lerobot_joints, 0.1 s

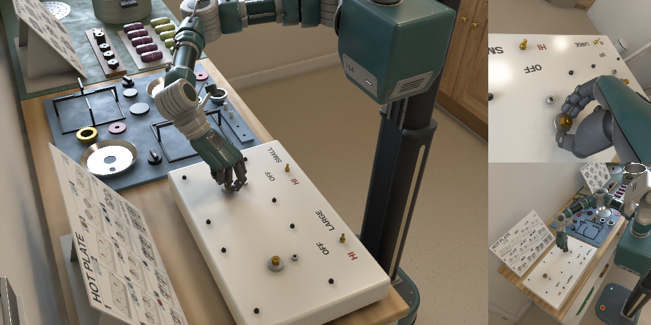R joints 85 26 -93 87 120 -69 -69, 474 52 960, -1 0 -100, -54 84 0, 27, tips 15 26 124, 23 68 126, 6 68 126, -10 41 66, -22 39 60. Torso joints 714. Base. Camera 812 875 1767, -32 -69 -65, -90 43 -2
{"j1.pos": 85.0, "j2.pos": 25.7, "j3.pos": -92.7, "j4.pos": 87.1, "j5.pos": 120.3, "j6.pos": -69.5, "j7.pos": -69.0, "grip.pos": 28, "thumb_x.pos": 14.8, "thumb_y.pos": 25.8, "thumb_z.pos": 124.3, "index_x.pos": 23.4, "index_y.pos": 68.0, "index_z.pos": 125.7, "middle_x.pos": 6.3, "middle_y.pos": 67.8, "middle_z.pos": 125.6, "ring_x.pos": -10.1, "ring_y.pos": 40.6, "ring_z.pos": 65.9, "little_x.pos": -21.8, "little_y.pos": 38.9, "little_z.pos": 59.6, "t1.pos": 714.4, "forward.pos": 0.0, "left.pos": 0.0, "turn_left.pos": 0.0}

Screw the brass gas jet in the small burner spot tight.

{"j1.pos": 85.3, "j2.pos": 16.6, "j3.pos": -92.3, "j4.pos": 75.4, "j5.pos": 123.5, "j6.pos": -87.9, "j7.pos": -94.6, "grip.pos": 22, "thumb_x.pos": 14.8, "thumb_y.pos": 29.8, "thumb_z.pos": 123.3, "index_x.pos": 23.4, "index_y.pos": 65.0, "index_z.pos": 124.7, "middle_x.pos": 6.3, "middle_y.pos": 64.8, "middle_z.pos": 124.5, "ring_x.pos": -10.2, "ring_y.pos": 40.7, "ring_z.pos": 66.0, "little_x.pos": -21.5, "little_y.pos": 38.8, "little_z.pos": 59.6, "t1.pos": 711.9, "forward.pos": 0.0, "left.pos": 0.2, "turn_left.pos": 0.0}
